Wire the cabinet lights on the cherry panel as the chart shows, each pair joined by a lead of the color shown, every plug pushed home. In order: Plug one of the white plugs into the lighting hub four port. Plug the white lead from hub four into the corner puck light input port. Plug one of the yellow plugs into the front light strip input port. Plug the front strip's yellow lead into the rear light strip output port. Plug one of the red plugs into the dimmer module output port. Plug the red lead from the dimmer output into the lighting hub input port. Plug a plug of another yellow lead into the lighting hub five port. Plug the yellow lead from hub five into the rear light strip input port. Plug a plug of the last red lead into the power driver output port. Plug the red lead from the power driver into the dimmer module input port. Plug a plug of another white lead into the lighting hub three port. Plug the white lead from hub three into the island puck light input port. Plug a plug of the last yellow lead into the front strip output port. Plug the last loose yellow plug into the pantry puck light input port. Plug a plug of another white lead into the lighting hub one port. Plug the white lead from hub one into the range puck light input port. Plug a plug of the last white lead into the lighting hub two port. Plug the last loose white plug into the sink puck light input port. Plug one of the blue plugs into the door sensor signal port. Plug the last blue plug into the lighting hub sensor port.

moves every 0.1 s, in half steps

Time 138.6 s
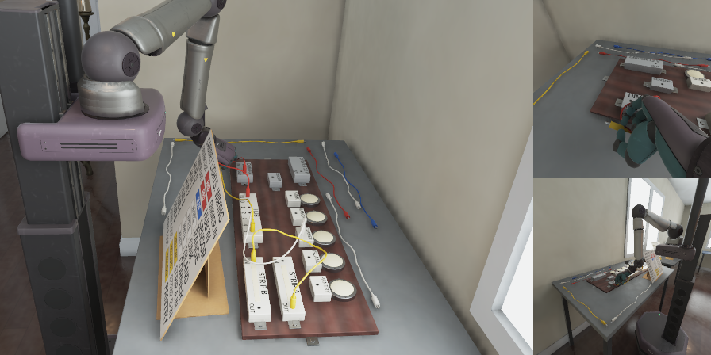C528 R470670597481583553598517507001t519535606i519557607m507545563r490542556l478541551e461540563

R557364470497494540500
R565364464495494534500
R571366456493494530500
R576372450491498524500
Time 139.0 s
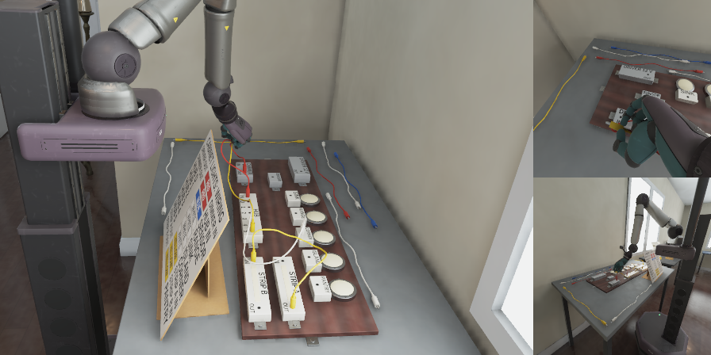C528 R479648592465579550593536509001t519535606i519557607m507545562r490542556l478541551e471517541

R580376444487502522500
R584382437481508517500
R584386431477514517500
R584394425474520515500
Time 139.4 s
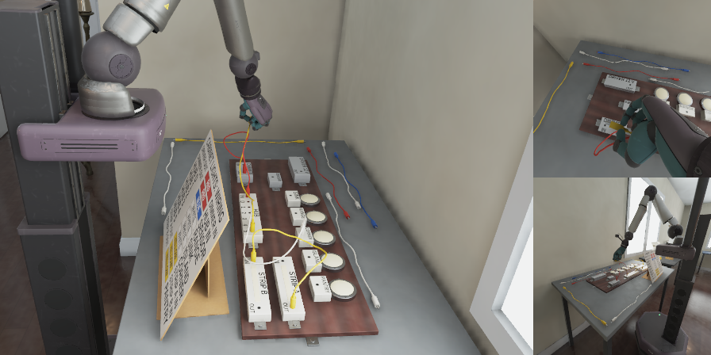C528 R493630582459580544589546500001t518535606i519556607m507545562r490542556l478541551e467500524

R583400419470526513500e425444472
R583408411466530511500
R581416400462536513500
R579426390458542515500
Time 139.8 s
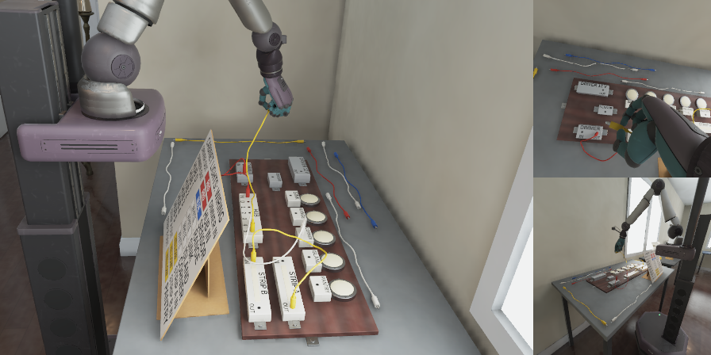C528 R506616567460585535583550476001t518535606i519556607m507545562r490542556l478541551e456492520

R576438382455546517500
R570452374453550519500
R562468366453552523500
R552484358453554527500
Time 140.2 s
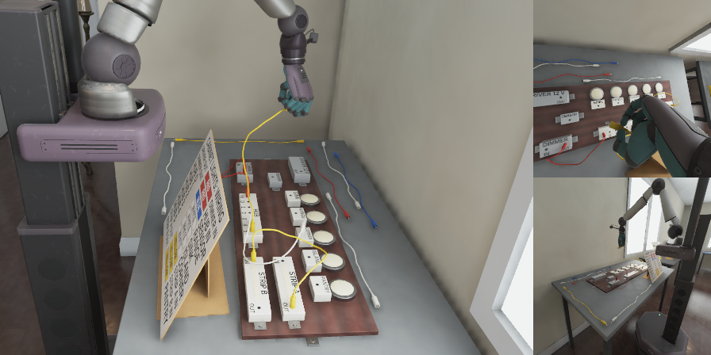C528 R518609547458587525566548443001t518535606i519556607m507545562r490542556l478541551e455492522

R543500353455554529500
R533516351457552531500
R523532353461552531500
R513546354465548533500
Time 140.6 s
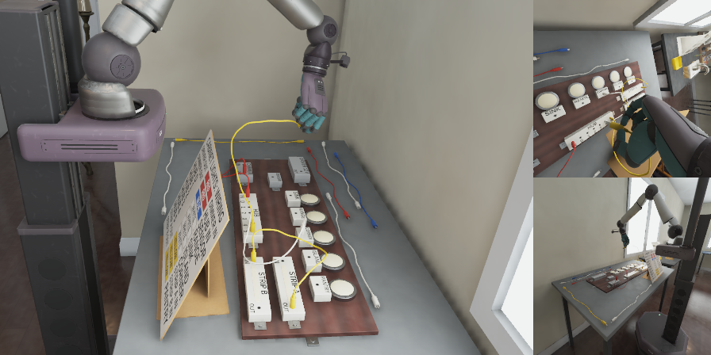C528 R523611523450585518537540416001t518535606i519556607m507545562r490542556l478541551e465499525

R504558358467544533500
R496568362469540531500
R490578368471536531500
R482588373473528533500
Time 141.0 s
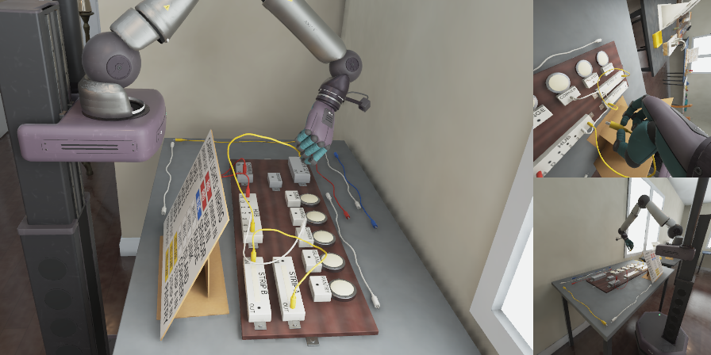C528 R522622501439577517511529405001t518535606i519556607m507545562r490542556l478541551e480512525

R478598381475522537500
R475606389477516539500
R473614397477512539500
R473622407475510537500
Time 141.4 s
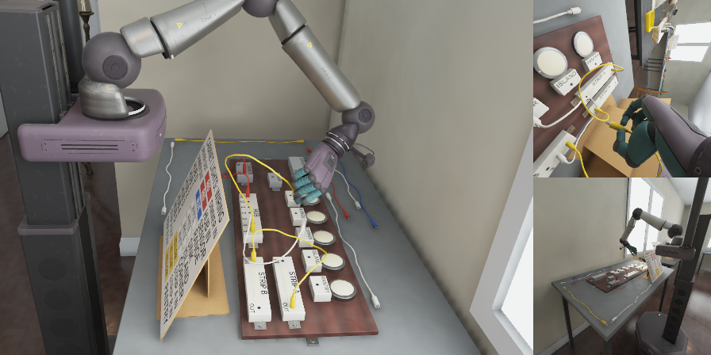C528 R518639483425565514496517401001t518535606i519557608m507545562r490542556l478541551e495533521

R474626421471510535500
R478624439467512529500
R481612457467514523500
R485592474471514517500
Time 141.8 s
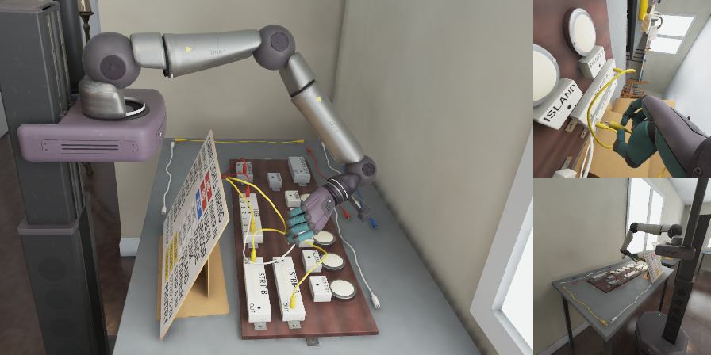C528 R515658473416553509488498401001t519535606i519557608m507545562r490542556l478541551e503560517

R489568484478510511500
R492540490486506506500
hold
R498506498
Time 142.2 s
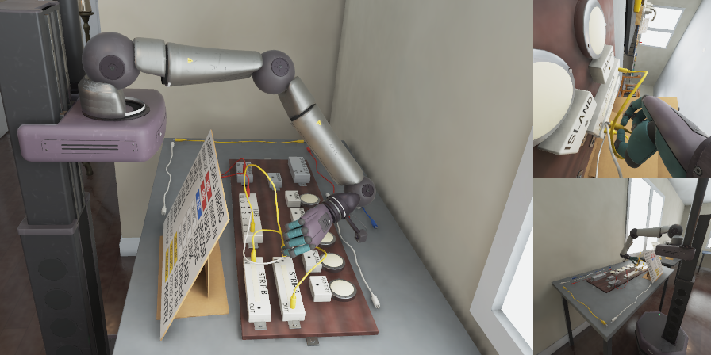C528 R514665472414551508485489402001t519535606i519557608m507545562r490542556l478541551e504573515

hold
hold
hold
hold
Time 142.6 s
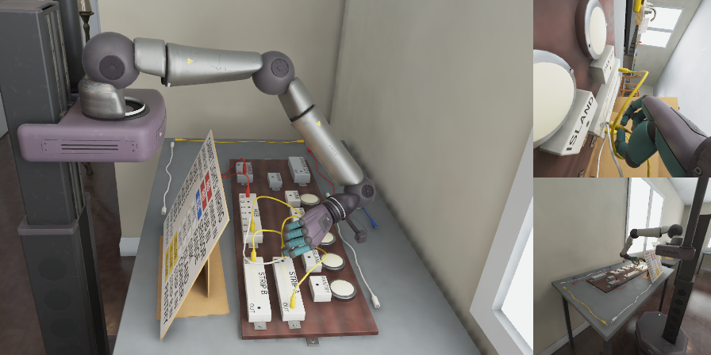C528 R514665472414551508485489402001t519535606i519557608m507545562r490542556l478541551e504574514

hold
hold
hold
hold
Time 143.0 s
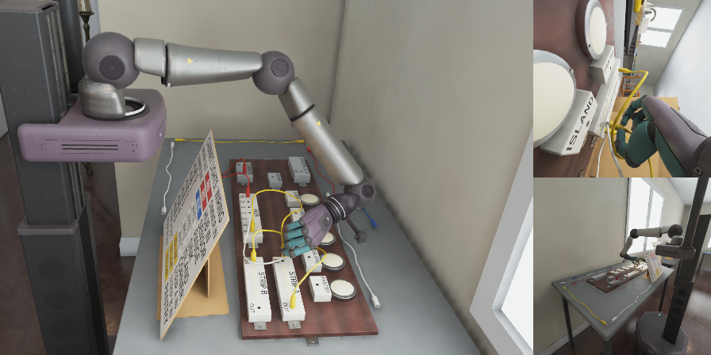C528 R514665472414551508485489402001t519535606i519557608m507545562r490542556l478541551e504574514

hold
hold
hold
hold
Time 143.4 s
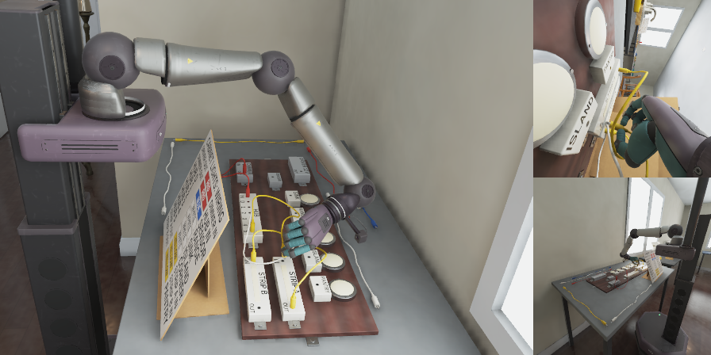C528 R514665472414551508485489402001t519535606i519557608m507545562r490542556l478541551e504574514

hold
hold
hold
hold
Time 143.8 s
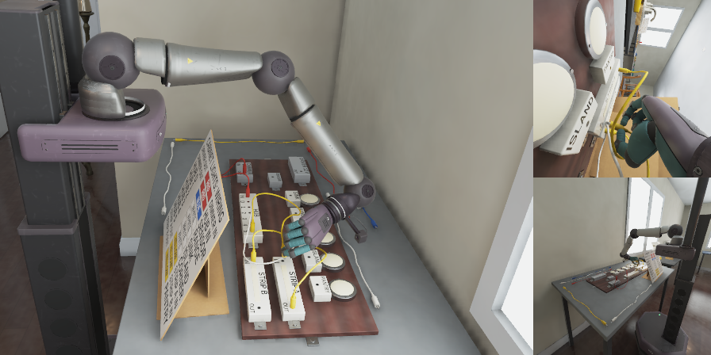C528 R514665472414551508485489402001t519535606i519557608m507545562r490542556l478541551e504574514

R510480498496496490500
R528462497493490478500
R560456494487486462500
R588462491486482450500
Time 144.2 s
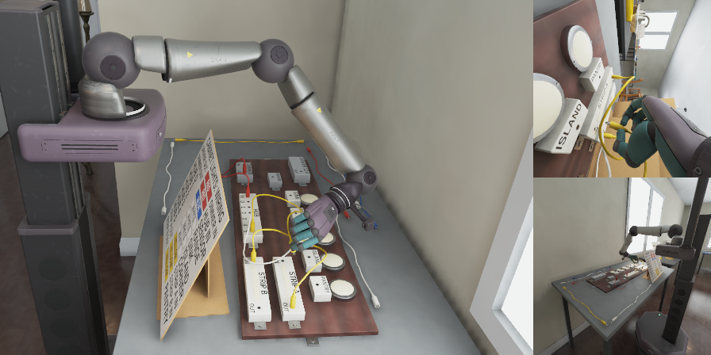C528 R520661471422562501488487402001t519535606i519557608m507545562r490542556l478541551e503568518

R616474492484484441500
R632484498486484438500
R638498508490484432500
R637514518494482428500
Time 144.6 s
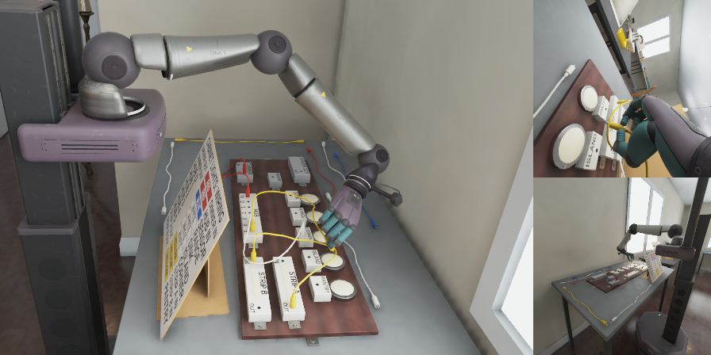C528 R542660471448585489492483402001t519535606i519557608m507545562r490542556l478541551e502564521

R633532526500482426500
R627548532504480426500
R621564532510480428500
R609574527514482430500
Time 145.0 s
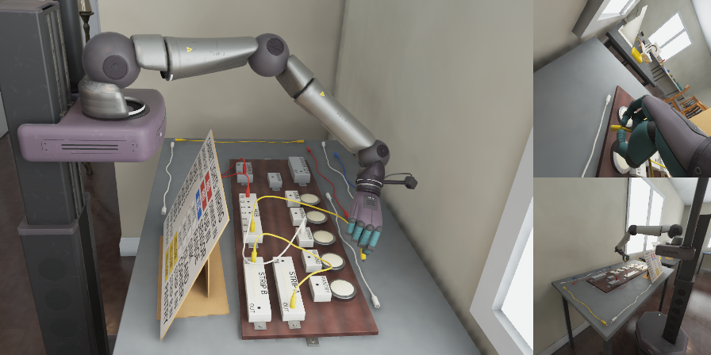C528 R565668475486598488496487401001t518535606i519557608m507545562r490542556l478541551e501566524

R591576519518486441500
R570572510520490451500
R546562501517494463500
R528552499513496470500t501507497i501493497r500501500
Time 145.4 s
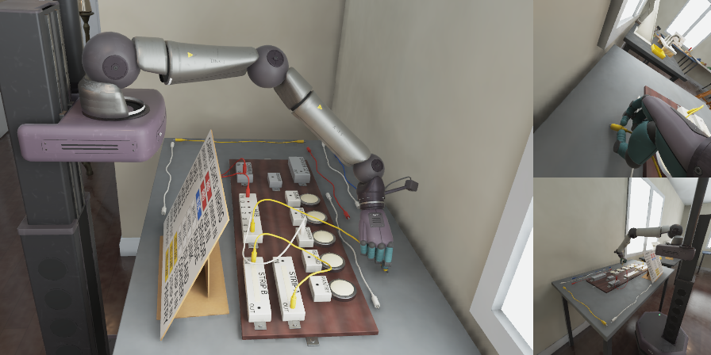C528 R577679478513599498500498400002t517534606i519557607m507545562r490542556l478541551e501573524

R512536498509498482500t501505498i500496498m500499503r500500501l500499501
Rt500499500i499503499m500498507r500499506l501499503
Rt500496500i499507500m500500508r501497506l501498507
Rt500495501i499508501m500501507r500499507l501499505
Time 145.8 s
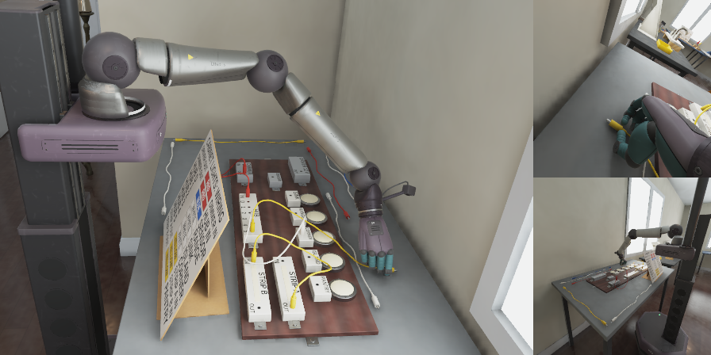C528 R579683478519598500500500400005t517532606i518561607m507544570r490540562l479539556e501575523

R498500498t500496500i499505501m500500506
Rr500501503l500500502
R498498498r500500502
R498496498l500500502
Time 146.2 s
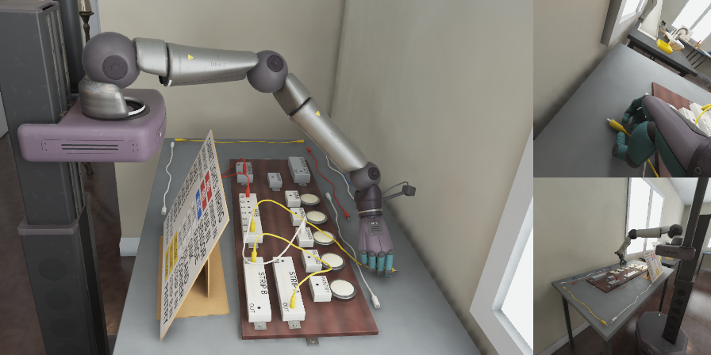C528 R579683478519598500500500400009t517530606i518564608m507543574r490540565l479539559e501576523

hold
hold
R498498498
hold
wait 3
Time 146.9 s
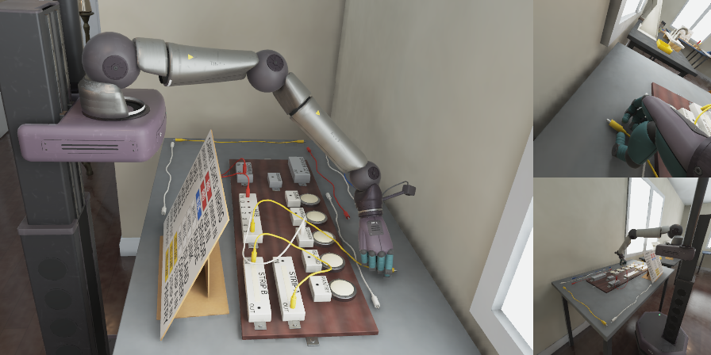C528 R579683478519598500500500400009t517530606i518564608m507543574r490540566l478539559e501575523

hold
R496498498
hold
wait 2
R500500498500504486500
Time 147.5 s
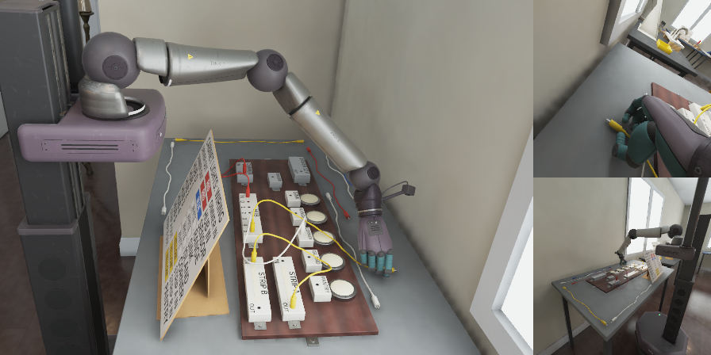C528 R579683478519598500500500400009t517530606i518564608m507543574r490540566l478539559e501575524

R500502498499508472500
R500504500497512462500
R500504500497514458500
R502504500497514456500
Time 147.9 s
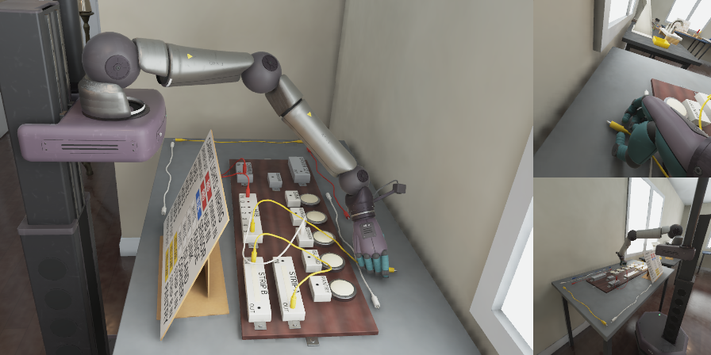C528 R580683478538592497494500400009t517530606i518564608m507543574r490540566l478539559e497578530

R502504500497512458500t500505500i501495500
R500506500499508470500
R500506498i500495500
R500504498500502492500i500495500
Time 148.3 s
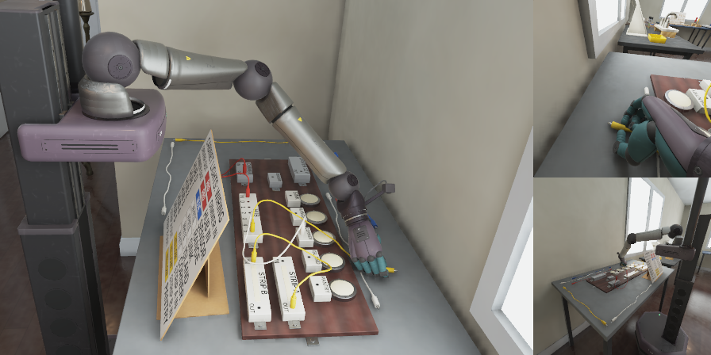C528 R581684478552585494489500401002t518534606i518559608m507543574r490540566l478539559e492585536

Ri500495500
Rt500497500i500499499
Rt500502499i501496498m500500499r500500499l500500499
Rt500505498i501494497m500500497r500500497l500500497
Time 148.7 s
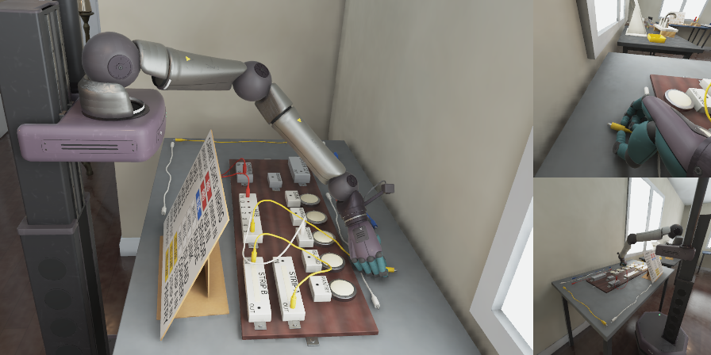C528 R581684478553585494489500401002t517533606i519556607m507543574r490540565l478539559e492586536

Rt501507497i501493497l501500497
R500496500502500502500t501507497m500500497r500500497
R500478500502504514500i501493497m500500497r500500497l501501498
R498454498503506526500m500500497l501501498
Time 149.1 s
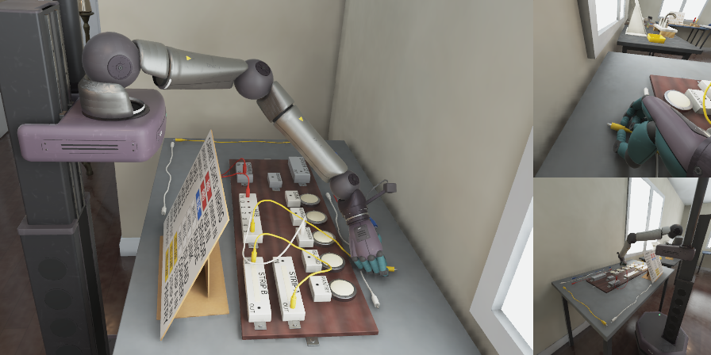C528 R581683478549587494488500401000t518535606i519556608m507543570r490540562l479540556e493584536

R488426496505508540500t501507497m500500497r500500497l500500498
R470408493508510552500m500500497r500500497l500500498
R444402492510512564500
R420404492512514572500m500500497r500501497l500501498
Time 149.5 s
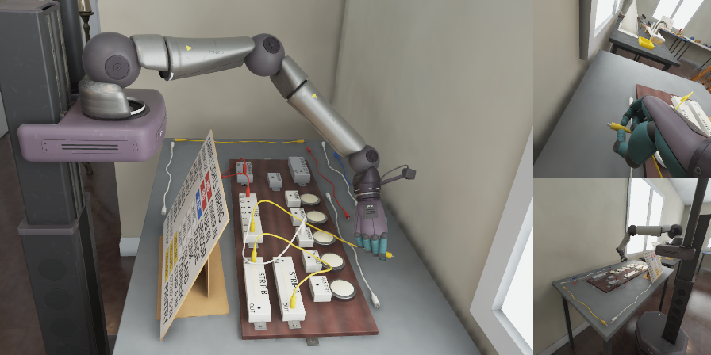C528 R574670477522597495482499402000t518535606i519556608m507544566r490540559l479540553e498567530

R400416489512516576500
R386432488514516576500
R378450486516516577500m500501498r500501499l500501499
R372466486518516577500
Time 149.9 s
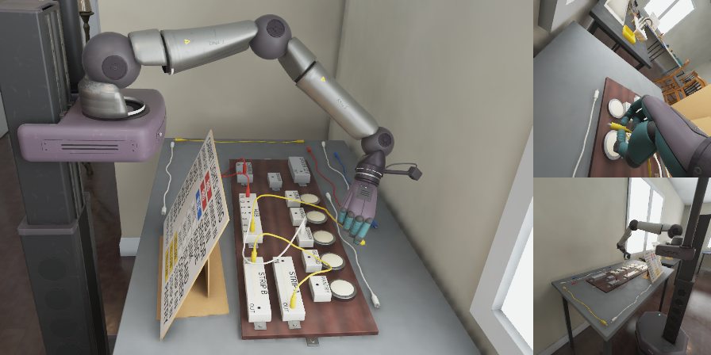C528 R555659476481598502474497403000t518535606i519556608m507544564r490541557l478541552e501555522

R368482486520518577500
R366498486522518577500r499501499
R366514486522518577500
R372528486524518575500
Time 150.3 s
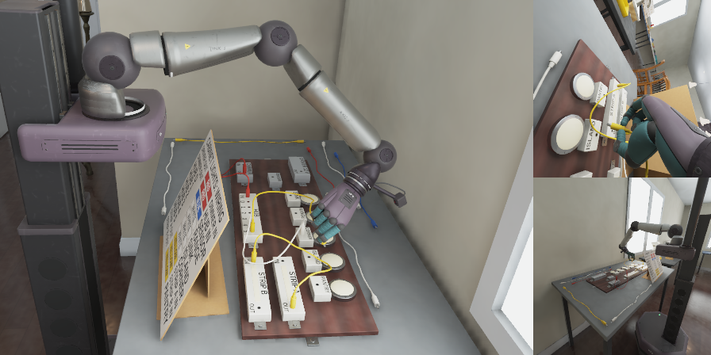C528 R533659474444581516466495406001t518535606i519556608m507545563r490542556l478542551e504557514

R386536486522518569500
R404540487520516559500
R424538490519512547500
R444532492515510534500
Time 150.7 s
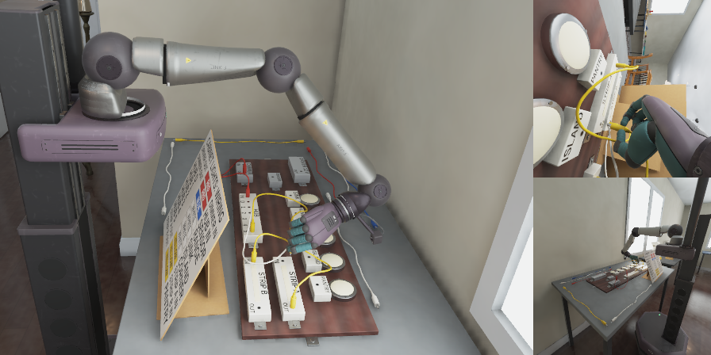C528 R517664473423557529460494408001t518535606i519556608m507545563r490542556l478542551e507570505

R464520495509506520500
hold
hold
hold
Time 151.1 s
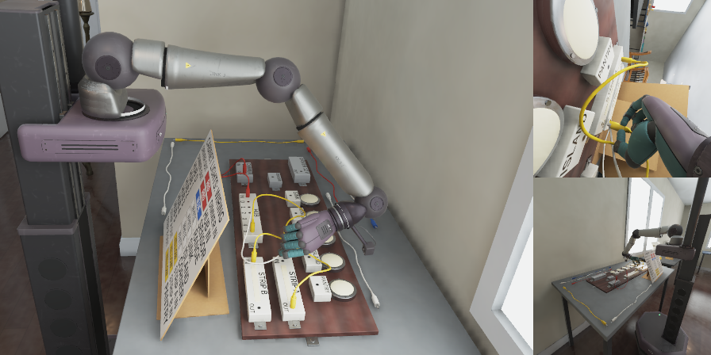C528 R514666473420551532459494409001t518535606i519556608m507545563r490542556l478542551e507575502

R498500500
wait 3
R498500500
hold
hold
R504496496504500500500
R508492492508500500500
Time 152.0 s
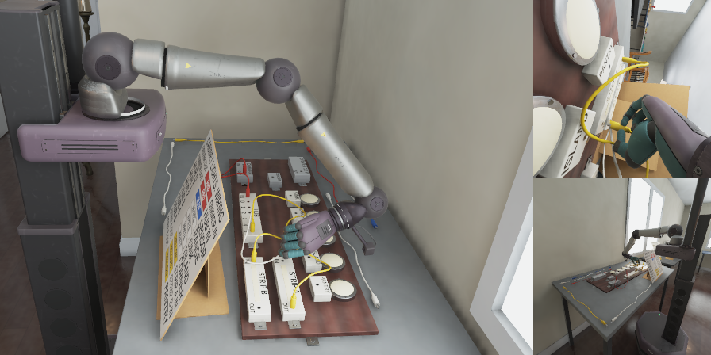C528 R514666473420551533459495409001t518535606i519556608m507545563r490542556l478542551e507575502

R510496490
R508502492
R502510496
R498512500
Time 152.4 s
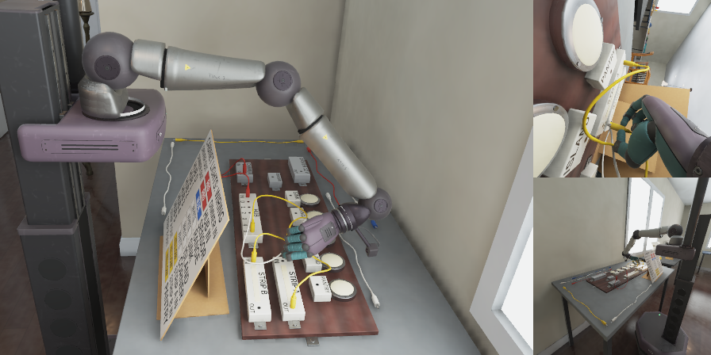C528 R516666472420550534459497409001t518535606i519556608m507545563r490542556l478542551e507576500

R492510502
R490506506
R490502506
R490500506
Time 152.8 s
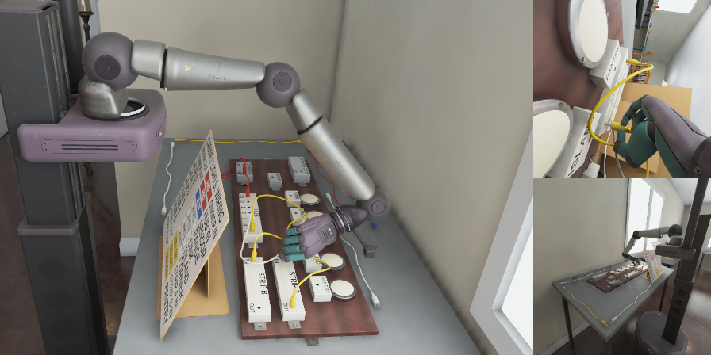C528 R515667473420550534459497409001t518535606i519556608m507545563r490542556l478542551e507577501

R492498504
hold
hold
hold
R498500500502500498500
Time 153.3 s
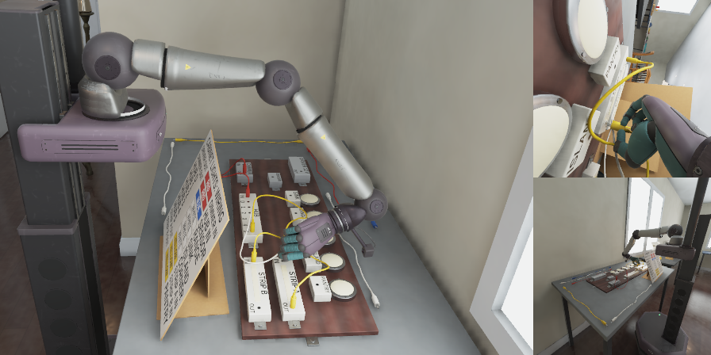C528 R514667473420550534459497409001t518535606i519556608m507545563r490542556l478542551e507576501

hold
R498504500
R498508500
hold
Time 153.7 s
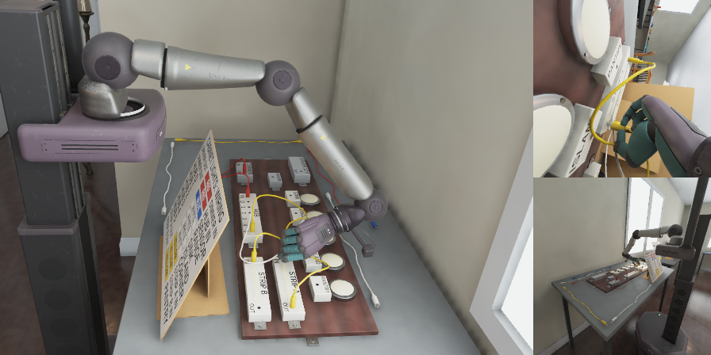C528 R514668473421550534459498409001t518535606i519556608m507545563r490542556l478542551e507576501

hold
hold
Rt501510495i502490494r500501500
R498504500t502517490i504484489m500500501r500500501l501499501
Rt503523485i505479484
